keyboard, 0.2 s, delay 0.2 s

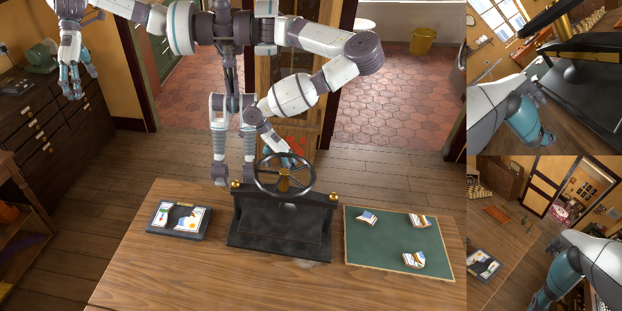R -538 518 978, 1 100 0, -12 0 -99, 119, tips 21 -14 152, 30 130 154, 6 130 155. L 132 943 967, 4 100 -3, -82 5 58, 64, tips 22 -16 153, 30 -100 155, 6 -100 155. Base. Camera 1098, -4 67 74, 100 6 0

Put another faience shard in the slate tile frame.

L> d53 f12 s8 e1
